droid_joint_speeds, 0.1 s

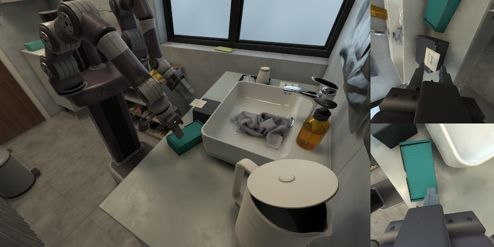R joints -9 45 14 81 29 32 -93, 557 -48 94, 16 28 -94, 97 -21 10, 0. L joints -9 -13 77 108 -162 43 87, 423 182 111, 77 10 -64, -63 -9 -77, 40. Torso joints 700. Base. Camera 911 -390 559, -52 56 -64, 77 63 -7

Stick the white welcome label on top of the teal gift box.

[0.00, -0.02, -0.07, 0.09, 0.01, -0.02, -0.01, 1.00, 0.10, 0.48, -0.03, -0.40, -0.12, 0.05, 0.04, 0.58, -0.009, 0.000, 0.000, 0.00]
